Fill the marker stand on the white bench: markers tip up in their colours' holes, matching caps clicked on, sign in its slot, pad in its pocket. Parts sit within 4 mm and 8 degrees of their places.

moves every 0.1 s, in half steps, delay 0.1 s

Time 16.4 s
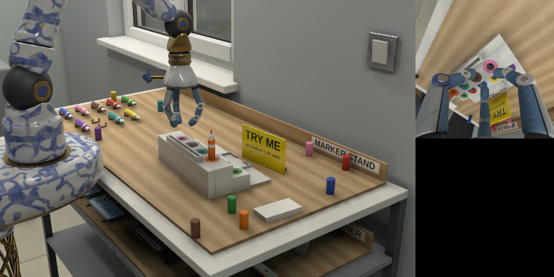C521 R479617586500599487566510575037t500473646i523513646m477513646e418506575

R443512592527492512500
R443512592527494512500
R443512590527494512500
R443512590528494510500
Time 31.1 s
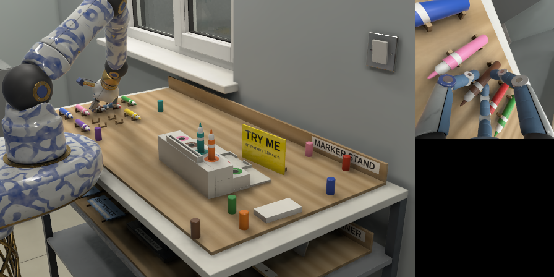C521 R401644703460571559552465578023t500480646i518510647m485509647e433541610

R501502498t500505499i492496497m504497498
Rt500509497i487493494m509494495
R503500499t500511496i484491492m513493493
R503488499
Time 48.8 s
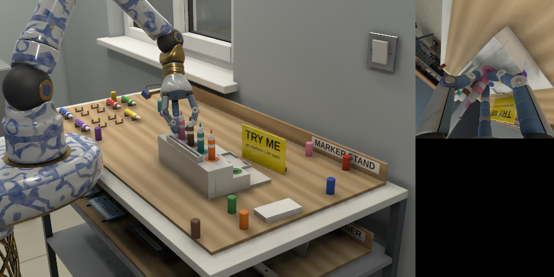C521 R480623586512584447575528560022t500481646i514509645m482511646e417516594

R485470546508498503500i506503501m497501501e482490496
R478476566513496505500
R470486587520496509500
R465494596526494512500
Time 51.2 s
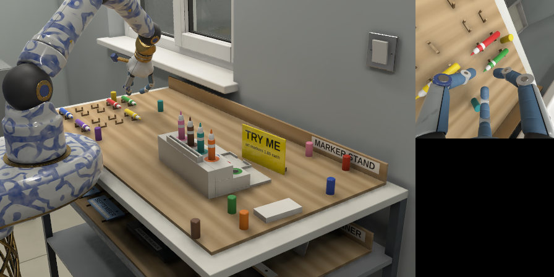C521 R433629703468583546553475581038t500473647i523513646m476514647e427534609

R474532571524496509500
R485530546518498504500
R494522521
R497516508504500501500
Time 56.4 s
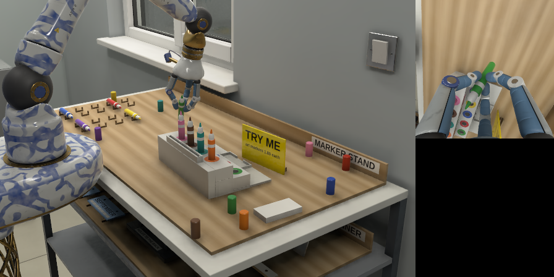C521 R481617616479598504594519528012t500485647i510505645m487509646e430515584

R554486400476518502500
R553488402476518502500
R551486402476518502500
R551486402476518502500
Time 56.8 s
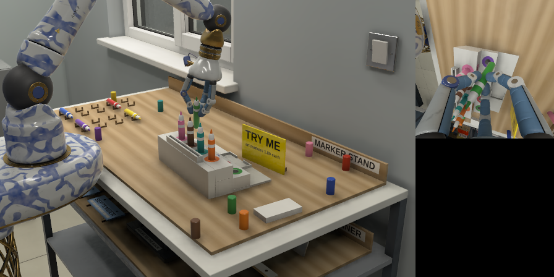C521 R493614595478597491597523510012t500485647i510505645m487509646e436518582

R553490402476518502500e542532503
R553492402476520502500
R552492404476520502500
R551496402476518502500
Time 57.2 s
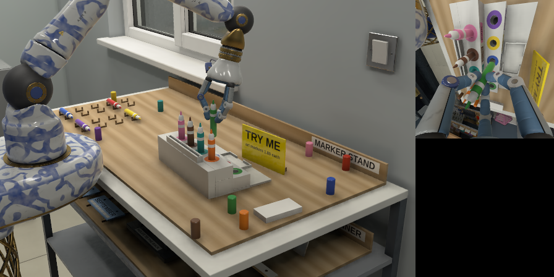C521 R506611571473593476596525490012t500485647i510505645m487509646e447526581

R550504405478516502500
R540512427482512502500
R527516450489508500500
R512514474494504498500
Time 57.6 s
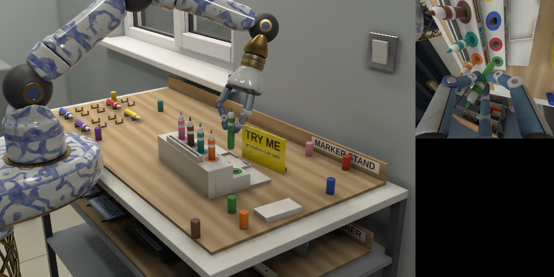C521 R515612554469589467594525477012t500485647i510505645m487509646e456534578

R503512492t499510495i501500500m508489494
R500508500498500499500t499510495
Rt499510495
Rt499511495m509488493
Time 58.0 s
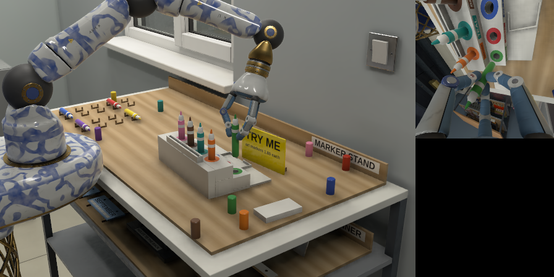C521 R516615551469588465594523474013t500484647i510506645m486509647e458536577

hold
hold
R498518499497500501500
R496534499
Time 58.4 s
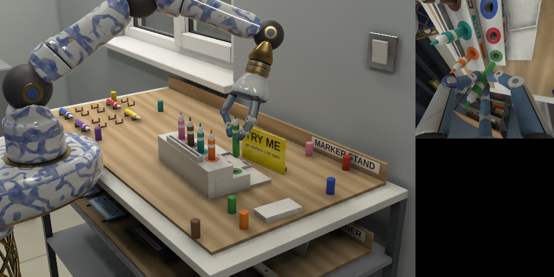C521 R516615551469588465594523474013t500485647i511506645m487509646e458537578

R498538499495500502500
R500534500
R500528500
R500522500
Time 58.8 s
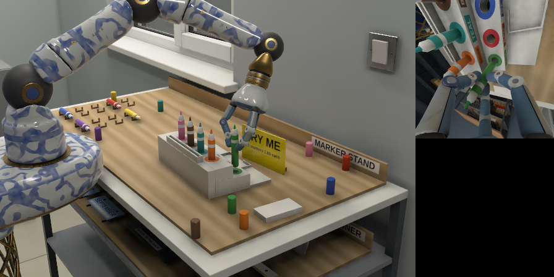C521 R516622551467587463593524474013t500485647i511506645m487509646e460540579

R498524499
R500528500
R500530500
R500528500
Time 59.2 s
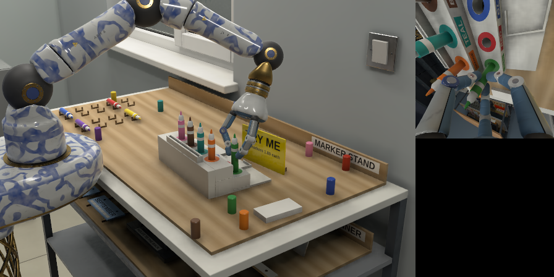C521 R516628551467587463593524474013t500484647i511506645m487509646e461542579

R500518500
hold
hold
hold
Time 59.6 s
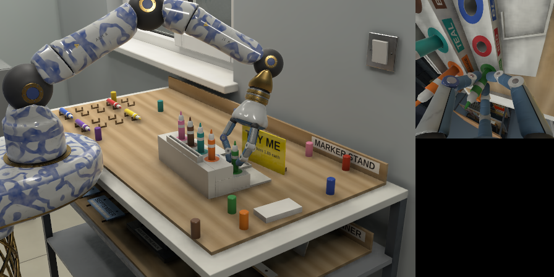C521 R516632551467587463593524474013t500484647i511506645m487509646e462544580

hold
R500502500t499508497i499500500m507492496
R500506500t500503499m502497499
R500506500t500499500i501500500m499500500
Ri502501500m499500500
R498496499t500498499m499500499
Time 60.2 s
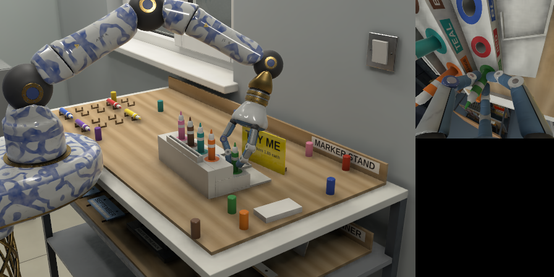C521 R516633551467587463594524474015t500483647i511506645m486510647e462545580

R500490500t500498499i503502500m498501499
R506478507t500494499i506503500m495502499
R511464517t500491500i510506501m491504500
R511450534504496500500m493503500
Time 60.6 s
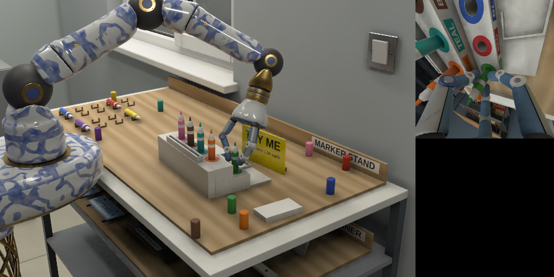C521 R516631551468587463594524474021t500480646i514507645m483511646e462544580

R507442551511490500500i506504501
R488444574518486498500t500499500
R469456591522482498500
R456470597524480498500e447446521
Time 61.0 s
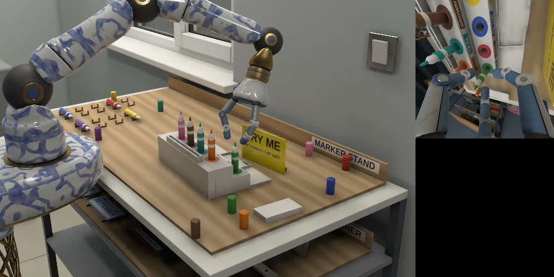C521 R517620562470590467595525481037t500473647i522513646m477514646e457538580

R448482596524482498500i501501500e446452519
R443490596523482500500
R440494595523482500500
R438500594524482498500
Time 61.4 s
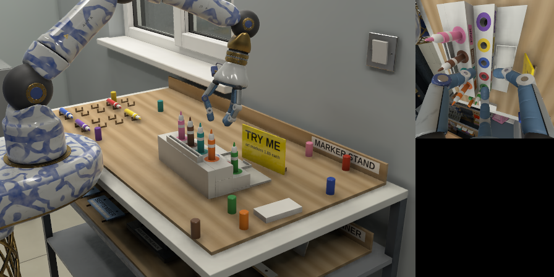C521 R506615583475595479597525499038t500473647i523513646m477514646e446527584

R436504594524482498500
R436506592524482498500
R436508592524482498500
R435508591524482498500
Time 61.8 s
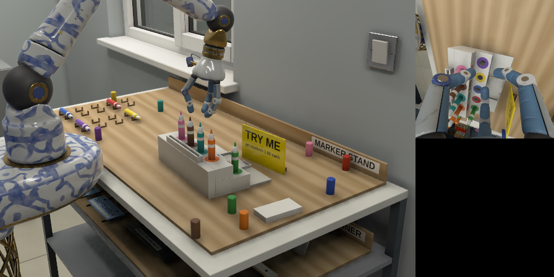C521 R492616604479597493596522517038t500473647i523514646m477514646e436519585

R435510589524482498500
R435510589524482498500
R435510589526482499500
R435510589526482499500
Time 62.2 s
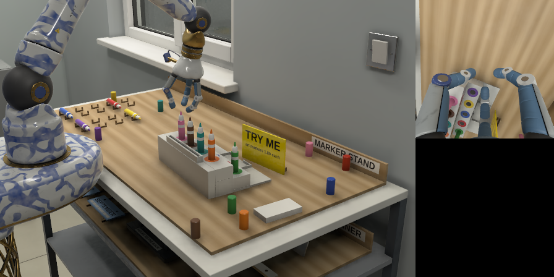C521 R476619626480598508592516535038t500473647i523514646m477514646e428515585

R435510589524482498500
R435512589524482498500
R435512589524482498500e487502517
R437510590524482498500
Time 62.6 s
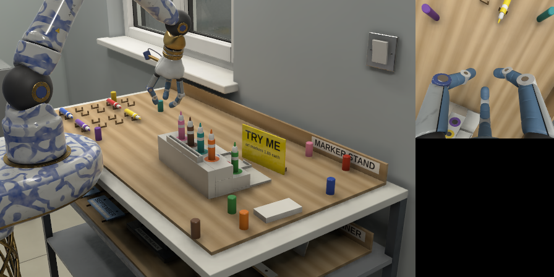C521 R463621643479596521587509548038t500473647i523514646m477514646e425514586

R436512592524480498500
R436512592524480498500
R437512590524482498500
R435512589526482499500
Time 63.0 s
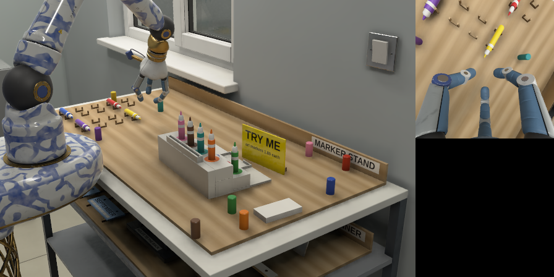C521 R449623663476591533579499561038t500473647i523514646m477514646e424516590

R436514592526482499500
R438514592527482497500
R439516591525482496500
R439518591524482498500
